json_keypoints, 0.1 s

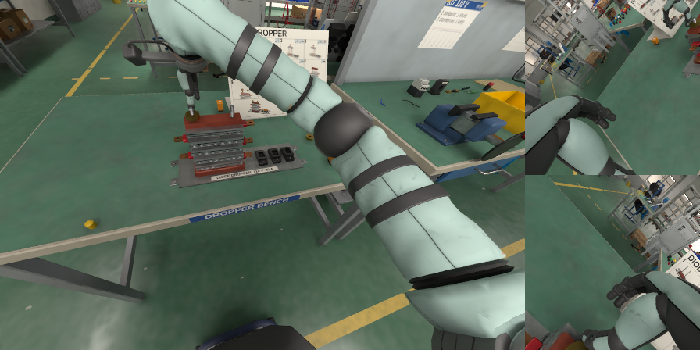R 661 -5 177, 0 0 -100, 100 -1 0, 49, tips 21 13 104, 20 74 105, 6 74 105. L 470 373 320, 0 0 -100, -98 21 0, 72, tips 12 3 105, 21 -82 105, 5 -82 105. Base. Camera 236 -24 396, 60 -26 -76, -29 -95 9
{"right": {"points": [661.3, -5.1, 296.6, 626.6, -5.1, 176.7, 695.2, -5.7, 176.5], "thumb": [21.1, 13.1, 104.2], "index": [20.4, 74.4, 105.3], "middle": [5.7, 74.3, 105.0]}, "left": {"points": [469.8, 373.0, 439.8, 424.6, 382.1, 319.7, 515.1, 362.9, 319.8], "thumb": [12.5, 3.1, 104.5], "index": [20.5, -82.1, 105.4], "middle": [5.0, -82.0, 105.5]}, "base": [0.0, 0.0, 0.000]}

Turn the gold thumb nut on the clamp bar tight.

{"right": {"points": [646.6, -10.9, 295.7, 608.0, -11.3, 175.8, 684.3, -11.5, 175.6], "thumb": [10.1, 5.1, 104.2], "index": [20.4, 74.6, 105.3]}, "left": {"points": [469.2, 371.6, 440.4, 424.1, 380.9, 320.4, 514.5, 361.8, 320.5], "thumb": [12.4, 3.5, 104.5], "index": [20.5, -82.9, 105.4], "middle": [5.5, -82.1, 105.4]}, "base": [-0.2, -0.2, 0.000]}
